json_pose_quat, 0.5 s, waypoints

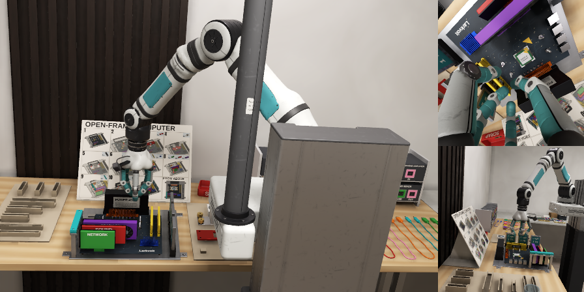R 456 414 136, 1 0 -100, 100 0 1, 61, tips 0 -39 147, 11 -4 147, 23 31 147, -22 30 146, -11 -3 147. Base. Camera -950 377 805, 93 -15 -33, -12 -99 9
{"arm": {"position": [0.456, 0.414, 0.136], "rotation": [0.004, 0.707, 0.708, 0.002], "gripper": 0.061, "thumb": [0.000, -0.039, 0.147], "index": [0.011, -0.004, 0.147], "middle": [0.023, 0.031, 0.147], "ring": [-0.022, 0.030, 0.146], "little": [-0.011, -0.003, 0.147]}, "base": [0.000, 0.000, 0.000]}

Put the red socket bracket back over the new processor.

{"arm": {"position": [0.416, 0.214, 0.137], "rotation": [0.004, 0.707, 0.708, 0.000], "gripper": 0.067, "index": [0.008, -0.002, 0.146], "middle": [0.025, 0.034, 0.146], "ring": [-0.025, 0.035, 0.147], "little": [-0.008, -0.003, 0.146]}}
